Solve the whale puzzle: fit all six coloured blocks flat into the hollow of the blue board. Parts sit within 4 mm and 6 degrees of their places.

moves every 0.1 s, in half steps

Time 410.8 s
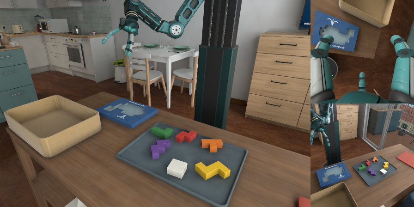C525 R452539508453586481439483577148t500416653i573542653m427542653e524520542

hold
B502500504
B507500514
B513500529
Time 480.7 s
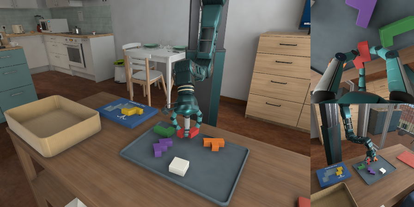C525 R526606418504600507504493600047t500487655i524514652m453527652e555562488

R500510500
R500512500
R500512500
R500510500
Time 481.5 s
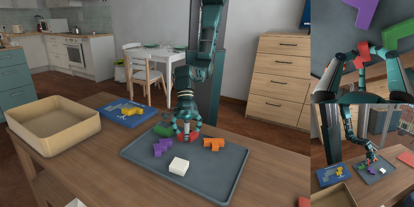C525 R526611418504600507504493600047t500487655i524514653m452527652e556562489

hold
hold
Rt500491499i507504500m493504500
Rt500489497i513507500m487508500
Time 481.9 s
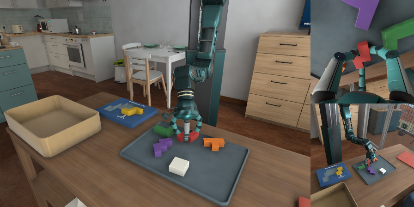C525 R526611418504600507504493600052t500484654i525515652m451528653e556562489

Rt500489497i512507499m483510498
Rt500487498i510506500m489506499
Rt500495500i501500500m501500500
Rt500500501i497498501m506496501
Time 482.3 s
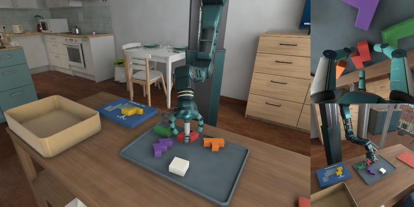C525 R526611418504600507504493600077t500471652i536521652m440535652e556562489

Rt500505501i496498500
Rt500504500m504498500
hold
hold
R500486500t500501500
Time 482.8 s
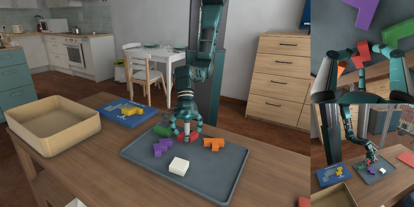C525 R526611418504600507504493600067t500476653i532519652m445532652e556562489

R500474500
R500466500
R500464500
R500464500
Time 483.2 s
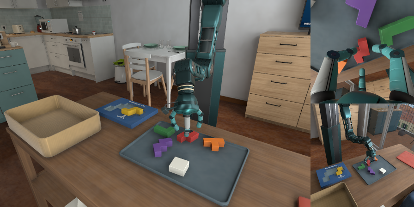C525 R526604418504600507504493600067t500477653i532519652m445532652e555562488

R500466500
R500478500
hold
hold
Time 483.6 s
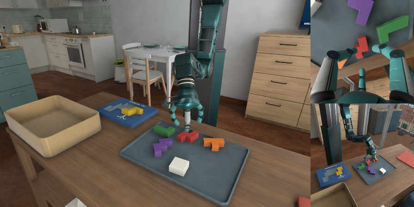C525 R526600418504600507504493600067t500477653i532519652m445532652e554562487

hold
R486494512494498504500t500493500i496498500m505497500
R471484529484494509500m510494500
R452474550473492517500i496498500m511494500
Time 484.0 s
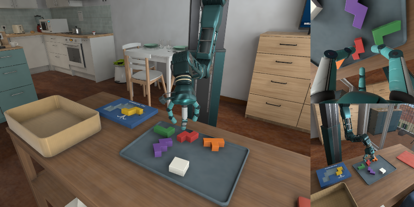C525 R522598422499600499501501600064t500471653i529517652m451528652e555563491

R436468566465490525500i496498500m511494500
R428470574469490527500m511494500
R426476574477492525500m510494500
R424484572491494518500m510494500
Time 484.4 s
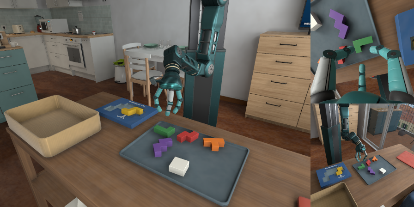C525 R506591437482596478493521597053t500470653i526515652m463521652e560566505

R424492574502494514500m510494500
R426496576508496510500t500501500m504498500
R429500580510498508500t500506498i493496498m505497499
R431504582510498504500t500500499i499500500m501499500
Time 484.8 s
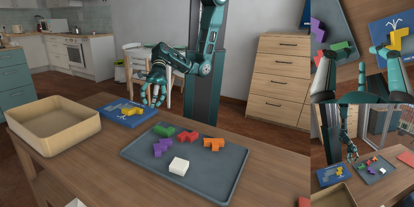C525 R490591453476595482488516598043t500473652i524514652m470517652e557566507

R431508582512496498500t500499500m504498500
R435520580512496490500t500498501i502501501m500500501
R438528576511498484500t500499501i502501501m503498501
R448530564509498484500m502499500
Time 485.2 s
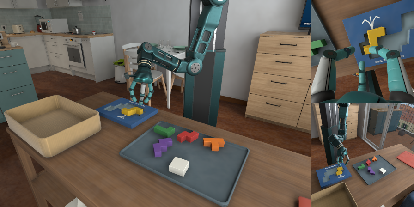C525 R476595471485598488487510599044t500471652i525515653m472516653e545564508

R462526547506498486500t500499500
R477518533504498490500
R487512520
R494506510502500498500
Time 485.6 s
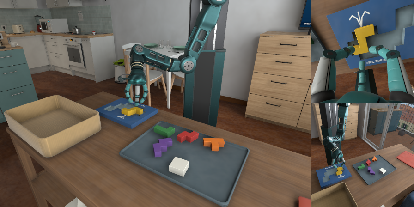C525 R472599477491599490486509599044t500470652i526515653m474515652e538561509

R496502504
hold
hold
hold
R500504500498502498500
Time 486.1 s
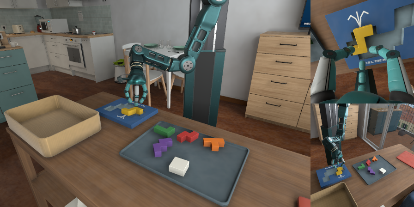C525 R471599477492599490486508599044t500470652i526515653m474515652e537561509

R498508502494502498500
R496512502492502498500
R498516500494502498500
R498522498
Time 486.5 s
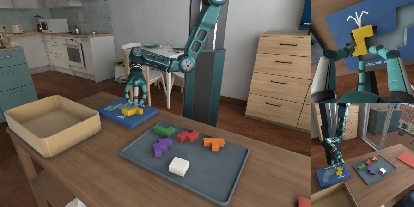C525 R471602477493599486488513598044t500470652i526515653m474515652e537561510

R500526496
R500524496
R500522496500500500500
R498516498
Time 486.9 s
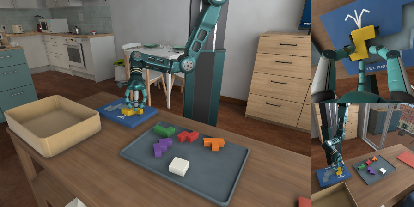C525 R471607477493599486488513598044t500470652i526515653m474515652e538561510

R498508498
R498502500
R500500500
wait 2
Rt500511500i491495500m509495500
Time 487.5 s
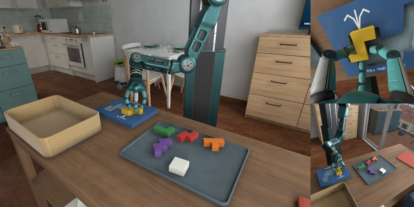C525 R471608476493599486488513598044t500470652i526515653m474515652e538561509

hold
hold
Rt500505500i495497499m506497500
Rt500507498i492495497m509495498
Rt500509498i489494496m512493497
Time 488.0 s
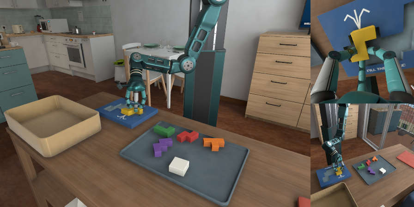C525 R471608477493599486488513598029t500478654i520512654m480512654e538561510

Rt500510496i486492494m514492495
Rt500512495i484491493m516491493
Rt500513493i482490491m517490491
hold
hold
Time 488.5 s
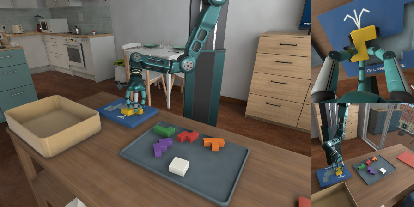C525 R471608477493599486488513598028t500479653i519511654m481511654e538561510

hold
R500494500
R500486500
R500476500502500498500
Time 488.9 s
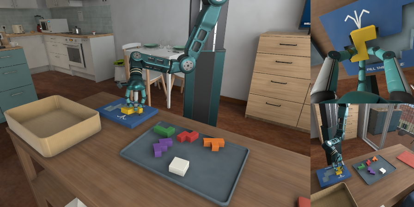C525 R471606477494599486488513598028t500479653i519511654m481511654e537561509

R500472498506500496500
R500472498510500496500
R500476500512500496500
R498480498512500496500
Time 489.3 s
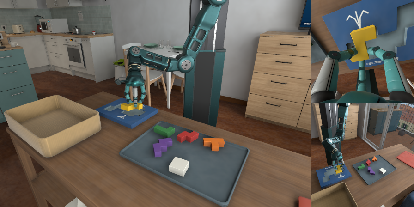C525 R471601477497600494488506599028t500479653i519511654m481511654e535560508

R500488498510500494500
R500496500510500494500
R500498500508500496500
hold
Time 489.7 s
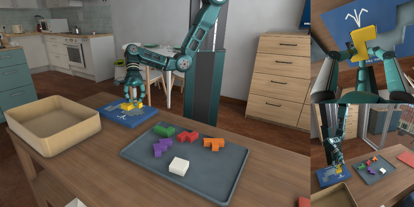C525 R471600477500600500488500599028t500479653i519511654m481511654e532558506

hold
R500500500
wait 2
R498504504
R496510508
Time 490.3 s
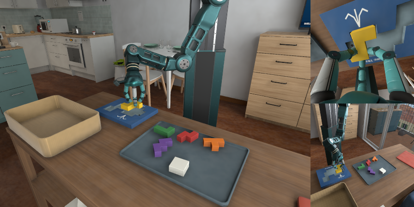C525 R470600477500600500488500599028t500479653i519511654m481511654e532558506

R494514512
R494514512
R496510510500500498500
R498506506
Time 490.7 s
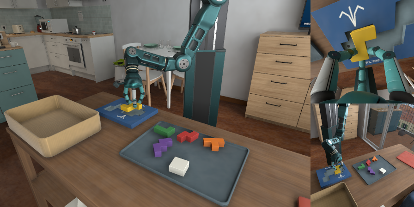C525 R470603479501600500488500599028t500479653i519511654m481511654e531558507

R498502502498500498500
hold
hold
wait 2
R500502500
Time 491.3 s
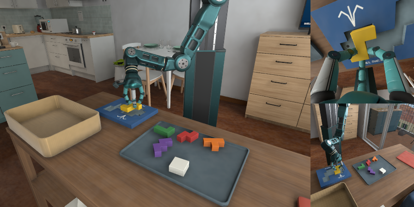C525 R469603479502600499488501599028t500479653i519511654m481511654e530558507

R500506502
R500508502
R500508500
R500508500
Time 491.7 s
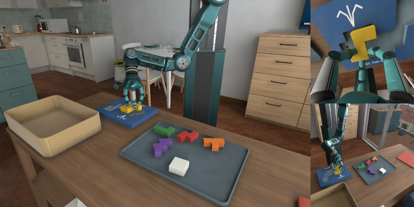C525 R469605480502600499489501599028t500479653i519511654m481511654e531558507

R502510500
R500510500
R500508500
R500506500
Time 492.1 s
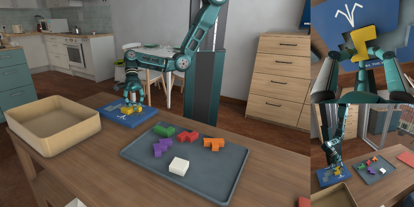C525 R469607480502600499488501599028t500479653i519511654m481511654e531558507

R500508500
hold
hold
hold
hold
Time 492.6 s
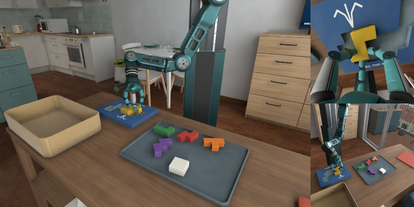C525 R469608480502600499488501599028t500479653i519511654m481511654e531558508

hold
R500500500
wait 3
Rt500501500i499499499m501499499
Rt500501500i499500500m501500500
Rt500499500i501500500m499500500
Rt500499500i501500500m499500500
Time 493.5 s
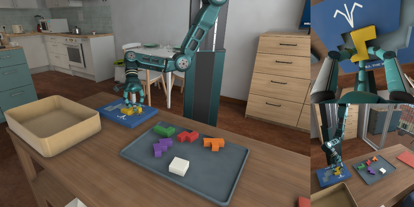C525 R469608480502600499488501599031t500477653i521512654m479512654e531558508

Rt500498499i501501499m499501499
Rt500498499i502501499m498501499
Rt500494499i504502499m495503499
Rt500495500m496502500
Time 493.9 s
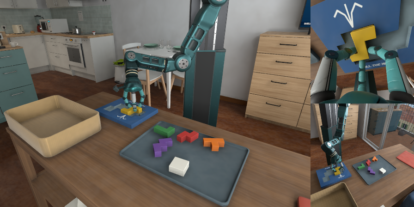C525 R469608480502600499488501599038t500473652i523514653m476514653e531558508

Rt500498500i502501499m498501499
hold
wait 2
R500492500
R500482500
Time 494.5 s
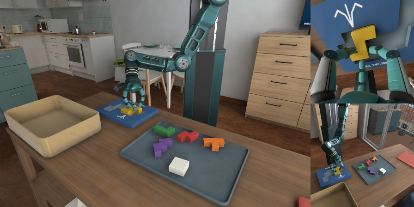C525 R469607480502600499488501599040t500472652i525514652m475514652e531558508

R500476500
R500478500
R500486500
hold
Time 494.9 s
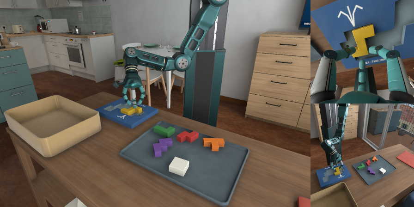C525 R469603480502600499488501599040t500472652i525514652m475514652e530558507

hold
hold
Rt500510500i516509501m494503500
Ri521512503
Ri521512502
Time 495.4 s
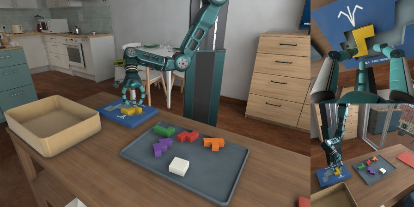C525 R469603480502600499488501599049t500480652i539523654m471517652e530558507

Ri522512500
Ri518510499
Ri514508499
Ri510506499
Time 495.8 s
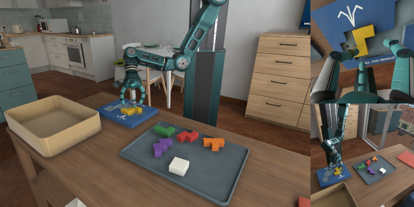C525 R469603480502600499488501599065t500482652i559534654m470517652e530558507

Ri508505500
Ri507504500
Ri507504499
Ri507504499
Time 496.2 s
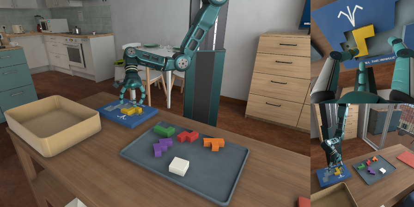C525 R469603480502600499488501599072t500482652i568539653m470517652e530558507

hold
R502500498500498500500
R516492487498496504500
R531484473494492512500
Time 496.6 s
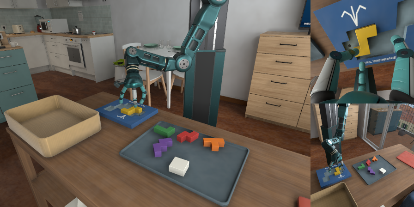C525 R471602478500600498486502599075t500482652i573542653m470517652e532558507

R553476456491486522500
R570470442489482530500
R578470435487480530500
R580476433487478524500
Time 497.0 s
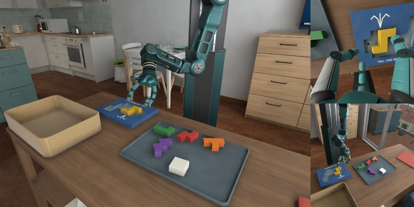C525 R485596465480597488472506596075t500482652i573542653m470517652e549564507

R578486431489478516500
R576494432492478506500
R576498430496476500500
R576500430498476496500
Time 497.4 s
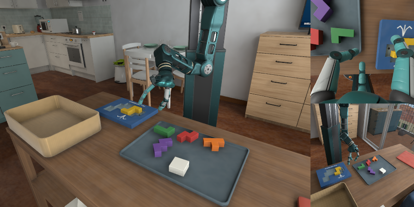C525 R502595450478595480456508589075t500482652i573542653m470517652e559566508

R576502430498476496500
R576502430498476496500
R576506430504476492500
R574512430512478488500
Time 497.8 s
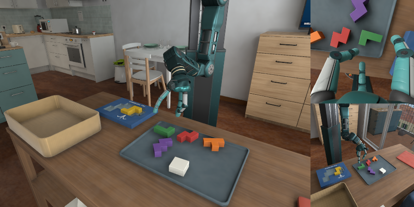C525 R519596435485597479441508581075t500482652i573542653m470517652e561566505

R572518428520478485500
R570522428525480483500
R558522440524484485500
R545518457520488489500
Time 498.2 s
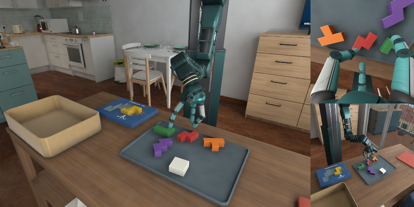C525 R533600421497600495432501573075t500482652i573542653m470517652e556563492

R529512473512492494500
R519506483506494496500
R510504490
R504502494
